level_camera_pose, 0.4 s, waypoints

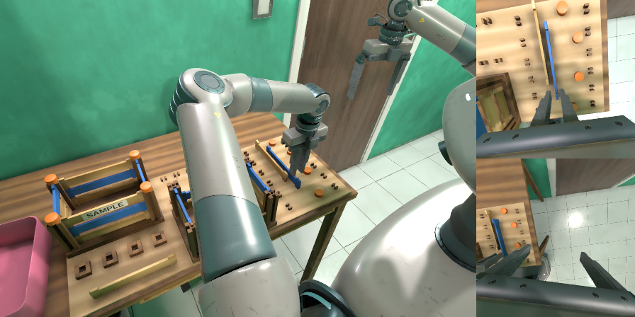R 437 449 807, 0 100 0, 98 0 19, 128. L 197 632 630, 0 100 -1, 89 1 45, 22. Camera 713, 1 68 73, 100 -1 0
R609612452500600500598500519128 L549658408500600499589501545022

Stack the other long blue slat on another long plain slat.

L550670408500600500589500546022
